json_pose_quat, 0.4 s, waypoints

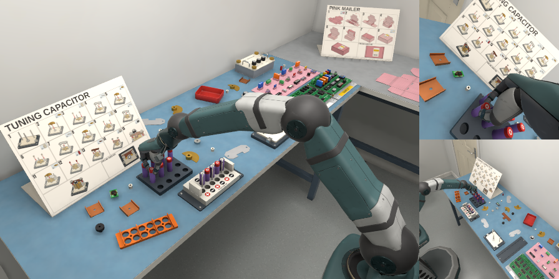R 739 -7 70, 0 3 -100, 100 -7 0, 6, tips 15 31 124, 16 59 125, 7 44 63. Base. Camera 183 582 797, 40 -69 -60, -85 -52 3
{"arm": {"position": [0.739, -0.007, 0.070], "rotation": [0.009, -0.733, -0.681, -0.011], "gripper": 0.006, "thumb": [0.015, 0.031, 0.124], "index": [0.016, 0.059, 0.125], "middle": [0.007, 0.044, 0.063]}, "base": [0.000, 0.000, 0.000]}

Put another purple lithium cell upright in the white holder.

{"arm": {"position": [0.730, -0.009, 0.143], "rotation": [0.010, -0.732, -0.681, -0.010], "gripper": 0.000, "thumb": [0.016, 0.040, 0.121], "index": [0.017, 0.052, 0.123]}}
